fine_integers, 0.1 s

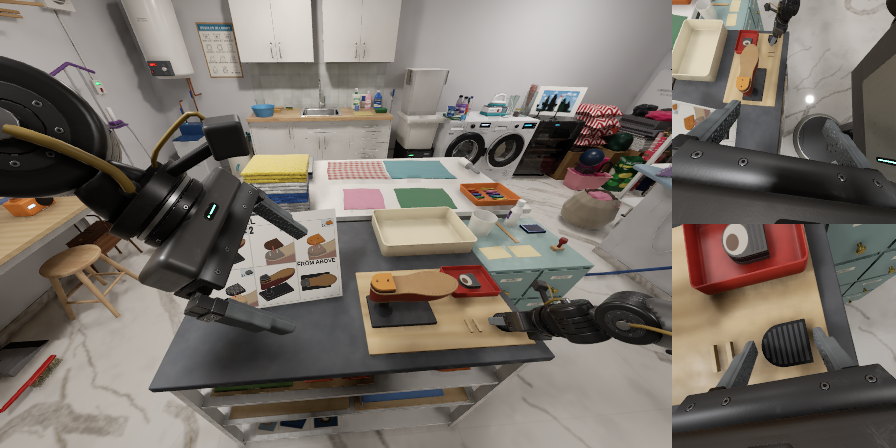R 471 -528 34, 50 1 -87, 2 -100 0, 74. L 314 41 465, 11 -65 -75, -98 6 -20, 110. Base. Camera 137 -4 664, 80 -4 -60, -5 -100 0
47070,-52783,3415,-30276,-217,-8135,7443,31380,4090,46466,17362,-19912,8506,11000,0,0,0

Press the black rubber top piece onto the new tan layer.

47000,-52806,3334,-30276,-213,-8141,7443,31354,4079,46486,17360,-19912,8514,11000,21,-1,-2
